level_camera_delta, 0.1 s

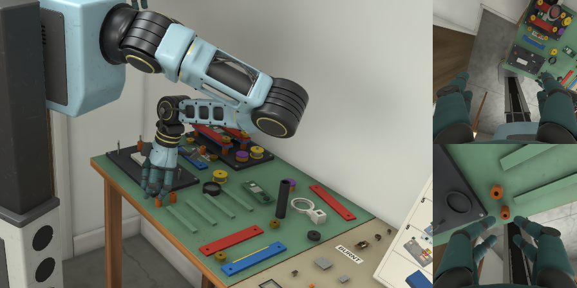R -100 711 1138, -21 98 -6, 26 0 -96, 28, tips 19 -22 131, 19 22 131, -19 22 131, -19 -22 131. L -231 321 1449, 0 100 0, 86 0 -50, 112, tips 19 66 131, 19 -66 131, -19 -66 131, -19 66 131. Base. Camera 759, 4 45 89, 100 -8 0

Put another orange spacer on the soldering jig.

R499514499500500500501t500500500i500500500m500500500r500500500 L500500500 B500500500
